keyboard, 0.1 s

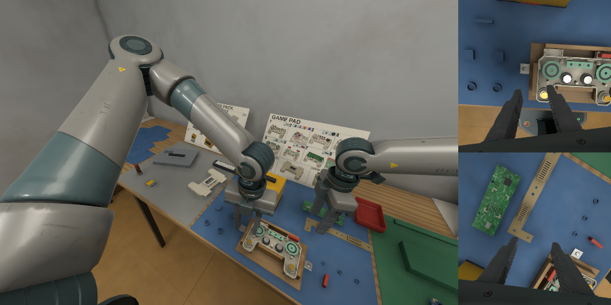R 289 465 289, -1 100 -1, -20 -1 -98, 59. L 53 461 266, -1 100 0, 94 1 -34, 44. Base. Camera 544, 0 56 83, 100 0 0

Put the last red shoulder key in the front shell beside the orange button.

R> d15 f2 w16 e4 L> d15 f1 s8 e8
